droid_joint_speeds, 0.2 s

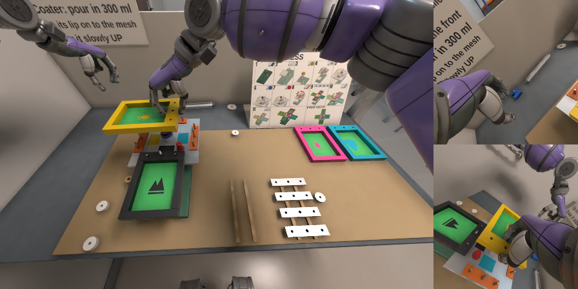R joints 131 16 -96 81 120 -56 -32, 511 102 220, -1 1 -100, 0 100 1, 24, tips 15 29 124, 24 68 125, 7 68 125, -10 43 56. L joints 140 52 -111 69 104 -53 -1, 660 338 231, 1 0 -100, -96 26 0, 38, tips 15 -20 125, 24 -74 125, 6 -74 126, -10 -41 66. Torso joints 389. Base. Head -2 50. Camera 177 -3 464, 65 -3 -76, -4 -100 0

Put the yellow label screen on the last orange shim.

[-0.01, -0.77, -0.06, -0.71, 0.06, 0.06, 0.03, 0.90, 0.000, 0.000, 0.000, 0.000, 0.000, 0.000, 0.000, 0.000, 0.000, 0.000, 0.000, 0.000, 0.00, 0.00, 0.00, 0.00, 0.00, 0.00, 0.00, 0.60, 0.000, 0.000, 0.000, 0.000, 0.000, 0.000, 0.000, 0.000, 0.000, 0.000, 0.000, 0.000, 0.001, 0.000, 0.000, 0.00, 0.00, 0.00]
